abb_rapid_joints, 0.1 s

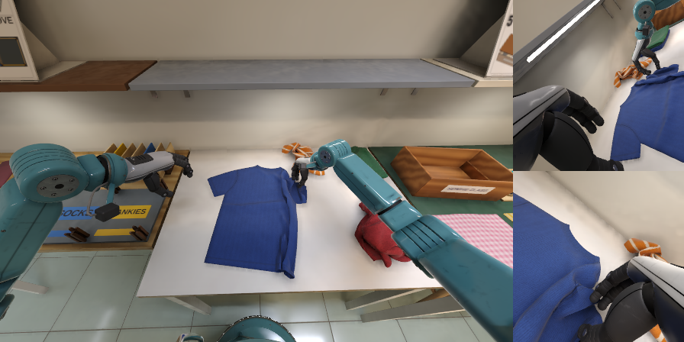R joints 52 24 -40 76 41 -70 24, 606 -174 817, -17 15 -97, 98 15 -14, 32, tips 15 23 124, 21 70 126, 4 70 126. L joints 28 46 -10 135 57 -77 10, 453 200 995, 21 -15 -96, -78 57 -26, 52, tips 15 -13 125, 21 -81 125, 4 -80 125. Torso joints 284. Base. Head -1 46. Camera 158 -1 1340, 70 -1 -72, -2 -100 0
T_ROB_R: MoveAbsJ [52.1,24.2,-39.8,75.8,40.9,-69.7,23.5], vmax, fine, tool0;
T_ROB_R: g_MoveTo 31.8;
T_ROB_R: Set_thumb [14.9,23.1,124.0];
T_ROB_R: Set_index [21.3,70.0,125.6];
T_ROB_R: Set_middle [4.4,69.7,125.8];
T_ROB_L: MoveAbsJ [28.4,46.4,-10.1,135.0,56.9,-76.6,10.3], vmax, fine, tool0;
T_ROB_L: g_MoveTo 52.3;
T_ROB_L: Set_thumb [15.3,-13.2,124.5];
T_ROB_L: Set_index [20.8,-80.7,124.9];
T_ROB_L: Set_middle [4.1,-80.3,125.4];
Set_torso [283.8];
Set_base [0.0,0.0,0.0];
Set_head [-1.0,45.9];

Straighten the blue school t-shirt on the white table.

T_ROB_R: MoveAbsJ [51.4,23.8,-40.0,74.6,40.4,-68.2,23.0], vmax, fine, tool0;
T_ROB_R: g_MoveTo 31.7;
T_ROB_R: Set_thumb [14.7,23.2,123.9];
T_ROB_R: Set_index [21.7,70.8,126.0];
T_ROB_L: g_MoveTo 52.4;
T_ROB_L: Set_thumb [15.3,-12.8,124.3];
T_ROB_L: Set_index [20.7,-81.3,124.7];
T_ROB_L: Set_middle [4.0,-80.5,125.5];
Set_base [0.1,-0.1,0.0];
